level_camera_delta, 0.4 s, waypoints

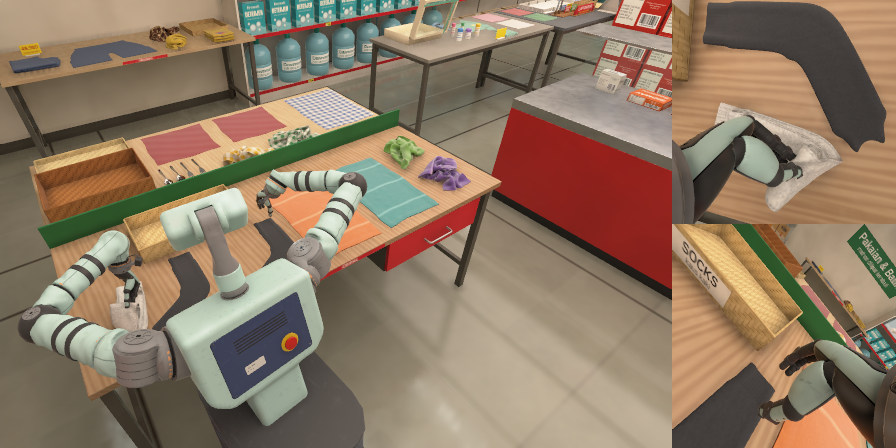R -273 967 1245, 0 100 0, -65 0 76, 50, tips 13 8 105, 17 71 105, 4 71 106. L -639 996 803, 1 63 -77, 1 -77 -63, 1, tips 13 -25 105, 18 -38 104, 4 -38 105. Base. Camera 1814, 0 64 77, 100 0 0

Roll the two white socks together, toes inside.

R500500500500500500501t500500500i500499500m500500500 L497522508511492501499t504463483i496521488m501511493 B500500500
